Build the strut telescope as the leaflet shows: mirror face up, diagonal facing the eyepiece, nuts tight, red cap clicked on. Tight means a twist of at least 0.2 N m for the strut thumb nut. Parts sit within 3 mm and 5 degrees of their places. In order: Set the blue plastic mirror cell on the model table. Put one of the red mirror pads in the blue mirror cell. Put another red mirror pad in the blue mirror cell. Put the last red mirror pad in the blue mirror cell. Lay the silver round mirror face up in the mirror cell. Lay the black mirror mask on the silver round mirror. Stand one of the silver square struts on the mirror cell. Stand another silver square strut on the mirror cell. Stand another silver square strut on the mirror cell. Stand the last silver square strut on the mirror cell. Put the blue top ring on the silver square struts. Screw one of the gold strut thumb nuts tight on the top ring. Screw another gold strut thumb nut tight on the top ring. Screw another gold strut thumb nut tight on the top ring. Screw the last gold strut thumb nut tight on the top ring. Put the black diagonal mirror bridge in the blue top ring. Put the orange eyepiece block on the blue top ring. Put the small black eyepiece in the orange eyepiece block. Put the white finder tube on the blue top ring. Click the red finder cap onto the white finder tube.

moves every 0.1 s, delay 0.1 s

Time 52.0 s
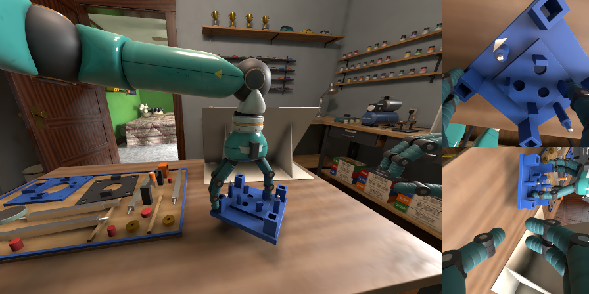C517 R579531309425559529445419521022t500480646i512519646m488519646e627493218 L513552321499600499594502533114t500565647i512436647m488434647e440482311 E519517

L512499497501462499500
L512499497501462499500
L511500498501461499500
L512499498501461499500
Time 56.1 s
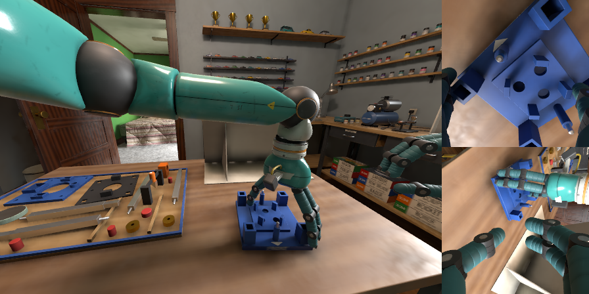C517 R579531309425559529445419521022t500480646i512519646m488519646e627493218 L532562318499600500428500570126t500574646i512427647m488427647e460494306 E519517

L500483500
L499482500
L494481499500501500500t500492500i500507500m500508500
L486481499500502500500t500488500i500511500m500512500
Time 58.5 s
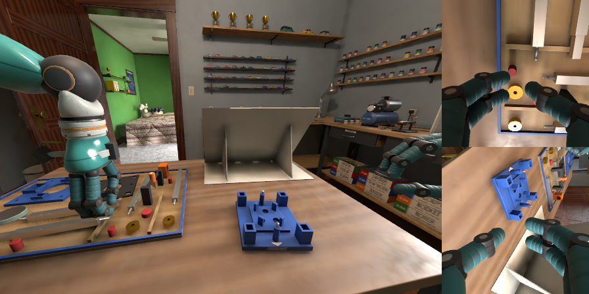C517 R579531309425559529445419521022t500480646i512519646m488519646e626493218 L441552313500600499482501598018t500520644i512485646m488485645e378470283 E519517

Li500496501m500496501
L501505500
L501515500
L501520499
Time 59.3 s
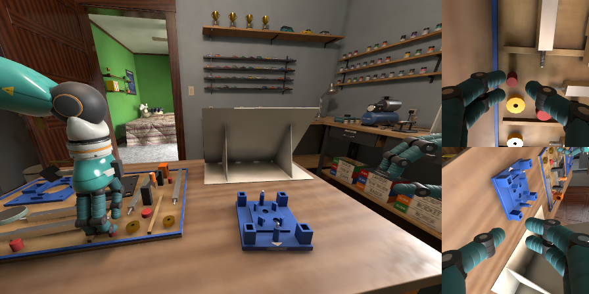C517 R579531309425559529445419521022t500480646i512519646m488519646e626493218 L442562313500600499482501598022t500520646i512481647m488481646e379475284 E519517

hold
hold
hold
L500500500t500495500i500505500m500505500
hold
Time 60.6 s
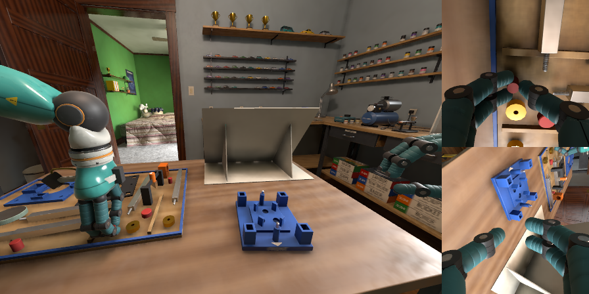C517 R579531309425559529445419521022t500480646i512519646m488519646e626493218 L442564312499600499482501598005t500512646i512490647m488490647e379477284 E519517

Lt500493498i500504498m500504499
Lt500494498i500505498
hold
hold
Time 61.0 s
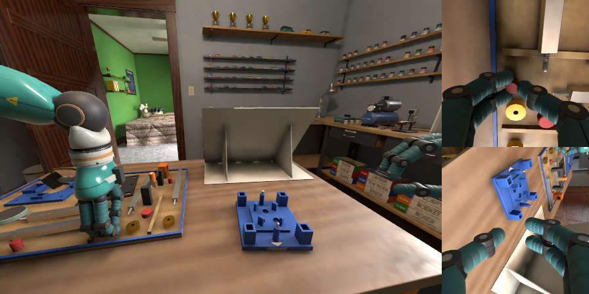C517 R579531309425559529445419521022t500480646i512519646m488519646e626493218 L442564313499600499482501598003t500510645i512489647m488490647e379477284 E519517

L501493500
L502485500499501500500
L505481500499503500500
L510480500500506500500
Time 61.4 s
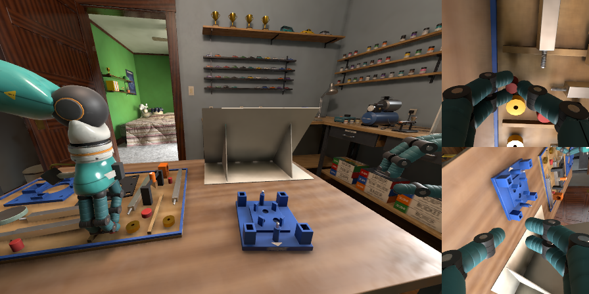C517 R579531309425559529445419521022t500480646i512519646m488519646e626493218 L442561313500600499482501598003t500510645i512489647m488490647e379475284 E519517

L521475502500511500500e510493511
L532472503500517500500
L542482503500522500500
L548493503499526500500
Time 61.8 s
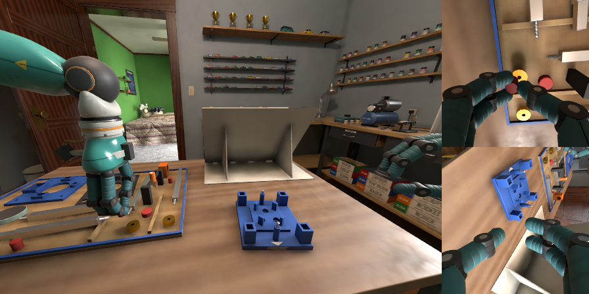C517 R579531309425559529445419521022t500480646i512519646m488519646e627493218 L451551313500600499499501600003t500510645i512489647m488490647e383473289 E519517

L551501503499529500500
L551503503500530500500
L551504503500529500500
L551504503500529500500
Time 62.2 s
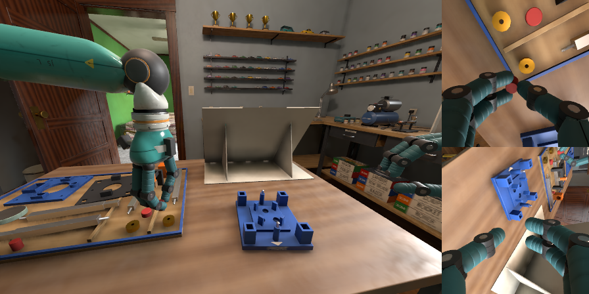C517 R579531310425559529445419521022t500480646i512519646m488519646e627493218 L472549315499600498540502592003t500510645i512489647m488490647e400480301 E519517

L552504503500529499500e548507516
L551504503501529499500
L551504503501529499500
L551505503500530500500
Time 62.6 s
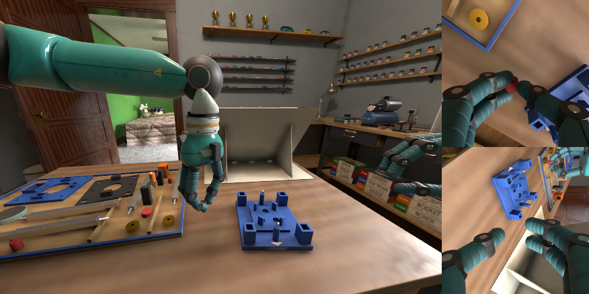C517 R579531310425559529445419521022t500480646i512519646m488519646e626493218 L494551317499600499575501566003t500510645i512489647m488490647e421484308 E519517

L551504504500529500500
L551505503500529499500
L548506503500527499500
L544507503501524499500
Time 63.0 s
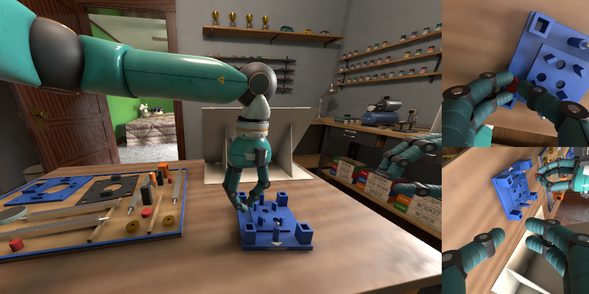C517 R579531309425559529445419521022t500480646i512519646m488519646e626493218 L517554318499600498596502528003t500510645i512489647m488490647e444486310 E519517

L536507502501519499500
L527507501500514500500
L515504501500507500500
hold
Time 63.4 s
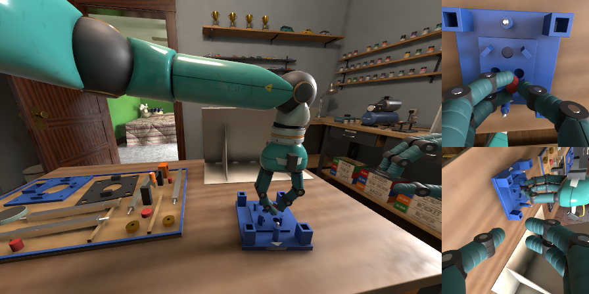C517 R579531309425559529445419521022t500480646i512519646m488519646e626493218 L532557320499600499600501498003t500510645i512489647m488490647e460488307 E519517

L500500501501500499500
L499500500
hold
L500501500
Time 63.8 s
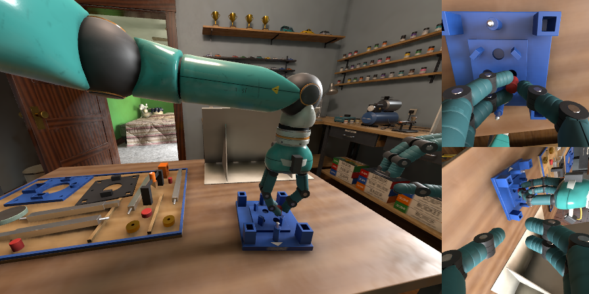C517 R579531309425559529445419521022t500480646i512519646m488519646e627493218 L534557320499600499600501496003t500510645i512489647m488490647e462488307 E519517

L499505500
L498509500500499500500
L498510501
L500510501
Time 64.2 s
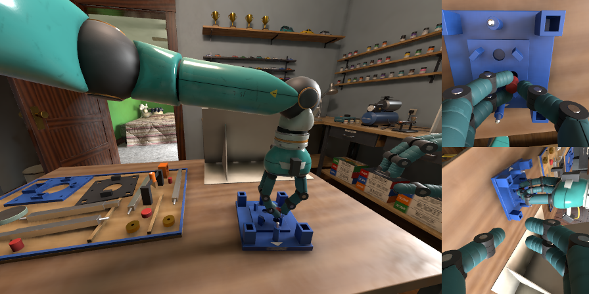C517 R579531309425559529445419521022t500480646i512519646m488519646e626493218 L533559320500600499600500497003t500510645i512489647m488490647e461489307 E519517

L500509500
L500507499
L500504500
hold
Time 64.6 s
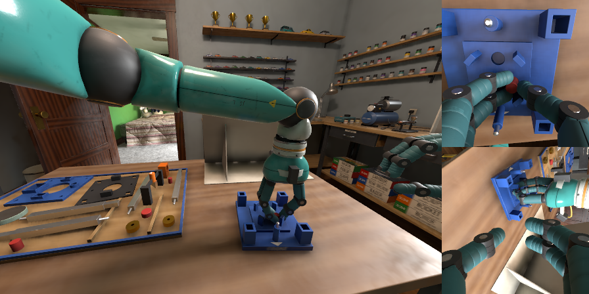C517 R579531309425559529445419521022t500480646i512519646m488519646e626493218 L533563320499600499600501497003t500510645i512489647m488490647e461491306 E519517

hold
hold
Lt500498499i500503499m500502499
Lt500501500i500500501m500501500
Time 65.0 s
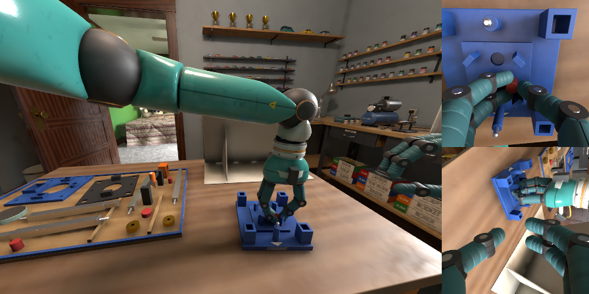C517 R579531309425559529445419521022t500480646i512519646m488519646e626493218 L533563320500600499600500497003t500510645i512490647m488490647e462491306 E519517

Lt500502500i500498500m500498500
Lt500502500i500497500m500497500
Lt500503500i500495500m500495500
Lt500504500
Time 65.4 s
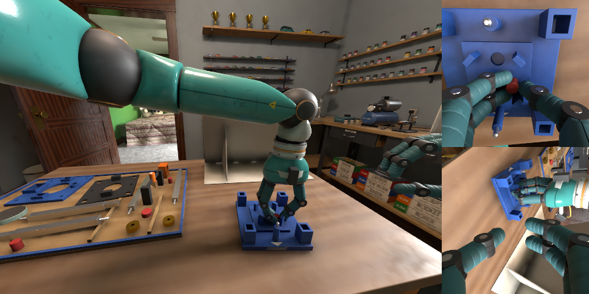C517 R579531309425559529445419521022t500480646i512519646m488519646e626493218 L533563320499600499600500497007t500512645i512488647m488488647e462491306 E519517

Lt500504500i500496500m500496500
Lt500503500i500496500m500498500
Lt500502500
L498500500i500499500
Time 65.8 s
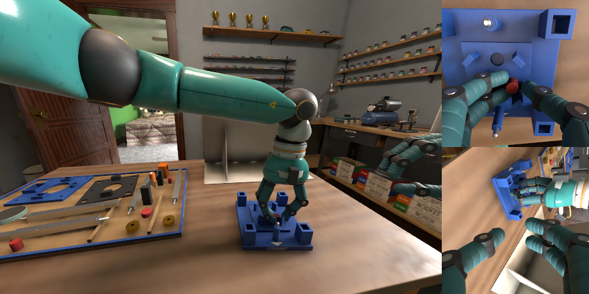C517 R579531309425559529445419521022t500480646i512519646m488519646e626493218 L533563320500600499600500497014t500516645i512484647m488486646e461491306 E519517

L498496500t500499500m500498501
L499489500t500499500i500501500m500497501
L498483499t500503500i500498500m500492501
L494482499t500504500m500496500
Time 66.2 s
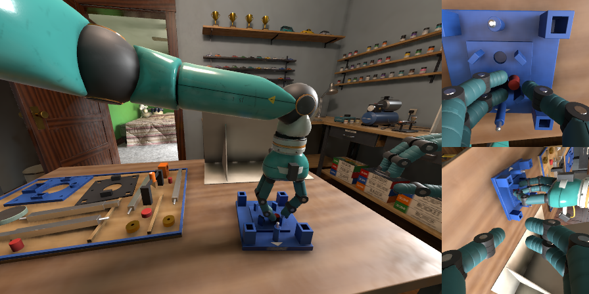C517 R579531309425559529445419521022t500480646i512519646m488519646e626493218 L533560320500600499600500497015t500516645i512483647m488484647e461490307 E519517

L485483498500499500500
L472482498
L459486496499498500500
L451493494499498500500
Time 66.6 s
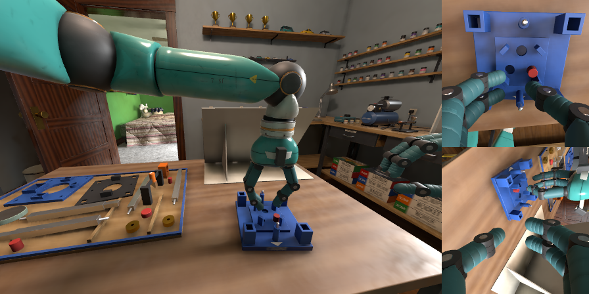C517 R579531309424559529445419521022t500480646i512519646m488519646e626493218 L524552319500600500600500499022t500520645i512481647m488481647e453485309 E519517

L447497494499498501500
L447498494500497501500
L447499494500497500500
L446498494499497500500
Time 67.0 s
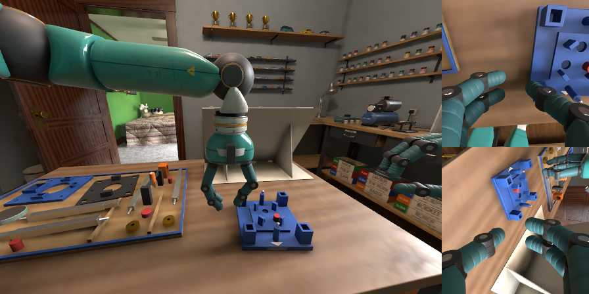C517 R579531309424559529445419521022t500480646i512519646m488519646e626493218 L501551316500600500600500503022t500520645i512481647m488481647e430483310 E519517

L446498494499498501500
L447499494499498501500
L446499494499497500500
L446498494500497500500
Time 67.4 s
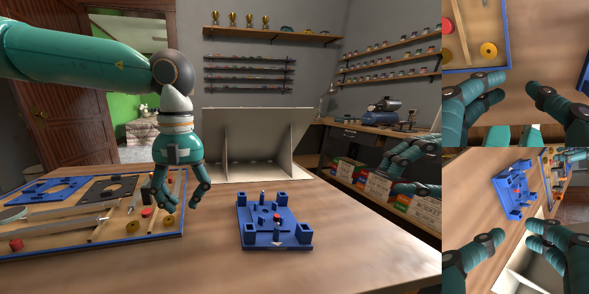C517 R579531309424559529445419521022t500480646i512519646m488519646e626493218 L478550313500600499600500506022t500520645i512481647m488481647e408480305 E519517

L447498494500498500500
L447498494499498501500
L446498494499497501500
L446498494500497500500
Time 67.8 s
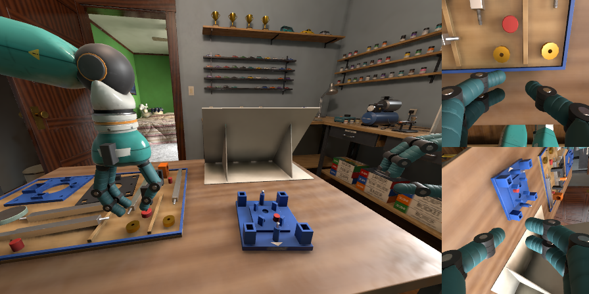C517 R579531309425559529445419521022t500480646i512519646m488519646e627493218 L454549310500600499599501510022t500520645i512481647m488481647e387473292 E519517

L447499494500498500500
L446499494500498500500
L447501494500498500500
L447503494500497501500
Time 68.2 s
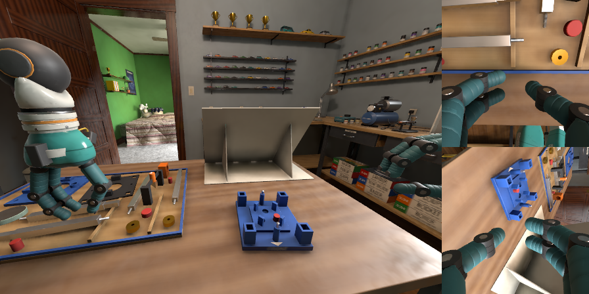C517 R579531309424559529445419521022t500480646i512519646m488519646e627493218 L431548307500600499599500514022t500520645i512481647m488481647e373461275 E519517

L448505494
L451505495499498500500
L459505495
L468505496500499500500
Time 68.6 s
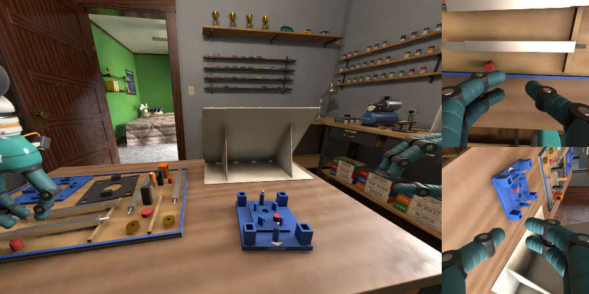C517 R579531309425559529445419521022t500480646i512519646m488519646e626493218 L409550304500600498598500517022t500520645i512481647m488481647e368450261 E519517

L479503498
L491501500
hold
hold
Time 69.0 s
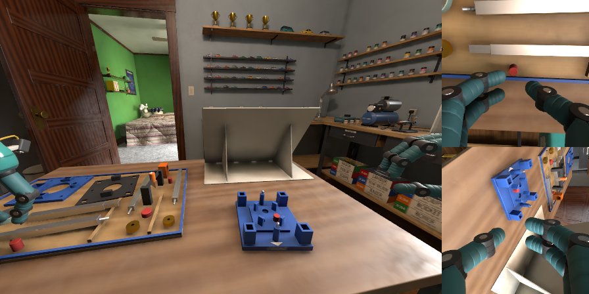C517 R579531309425559529445419521022t500480646i512519646m488519646e626493218 L402552303500600499598500518022t500520645i512481647m488481647e368446257 E519517

hold
L500510500
L501519500500499500500
L500521500
L500519500
